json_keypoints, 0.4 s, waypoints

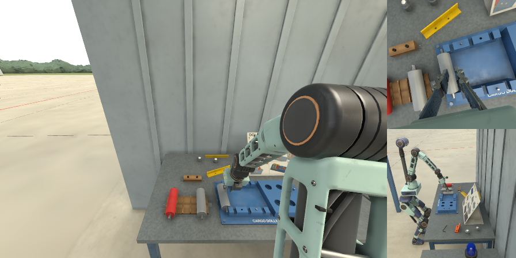R 509 -52 91, 38 1 -92, 0 -100 -1, 19. Base. Camera 12 135 664, 91 0 -41, 0 -100 0
{"arm": {"points": [462.8, -53.1, 201.9, 508.7, -32.7, 91.2, 508.6, -72.0, 90.9]}, "base": [0.0, 0.0, 0.000]}

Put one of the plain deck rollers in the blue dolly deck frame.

{"arm": {"points": [454.7, -33.7, 208.1, 499.5, 8.3, 97.2, 499.8, -73.7, 96.6]}}
